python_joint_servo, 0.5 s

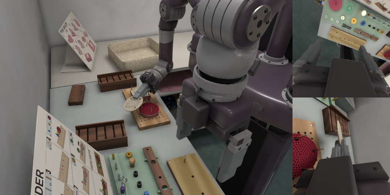R joints 93 50 78 54 -112 -69 -79, 247 -371 117, 88 31 -35, 40 -10 91, 4. L joints 1 9 18 99 0 54 -1, 429 198 420, 0 0 -100, 0 -100 0, 94. Torso joints 866. Base. Camera 651 378 718, -42 -70 -58, -86 51 1
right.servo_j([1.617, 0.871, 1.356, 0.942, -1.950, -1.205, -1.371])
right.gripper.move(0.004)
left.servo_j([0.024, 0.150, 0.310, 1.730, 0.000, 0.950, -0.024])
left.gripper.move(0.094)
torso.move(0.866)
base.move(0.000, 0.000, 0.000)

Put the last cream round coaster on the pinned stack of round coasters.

right.servo_j([1.945, 1.306, 1.127, 0.659, -2.276, -1.534, -1.510])
right.gripper.move(0.000)
left.servo_j([0.023, 0.152, 0.310, 1.728, -0.001, 0.950, -0.022])
